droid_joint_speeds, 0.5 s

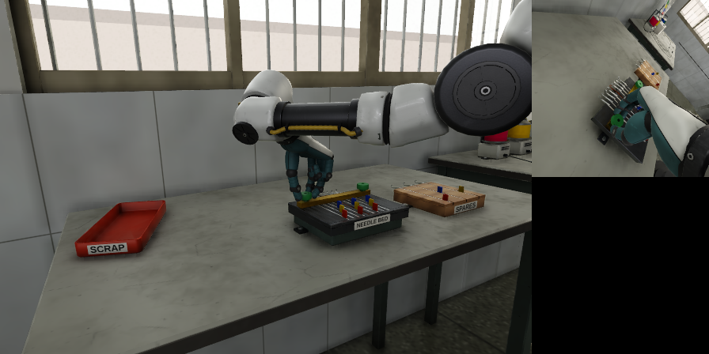R joints 33 -2 57 -36 -104 109, 496 -317 75, 0 0 -100, -38 -92 0, 20, tips 16 28 124, 24 63 125, 6 64 125, -10 40 66, -21 39 59. Torso joints 435. Base. Camera 247 289 267, 48 -85 -23, -87 -48 -4

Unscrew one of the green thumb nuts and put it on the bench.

[-0.61, 0.14, 0.97, 0.39, 0.89, -1.90, 0.97, 0.002, 0.026, -0.009, -0.003, -0.014, -0.004, -0.002, -0.013, -0.005, 0.000, 0.000, -0.008, 0.001, 0.000, -0.008, 0.000, 0.000, 0.000, 0.000]
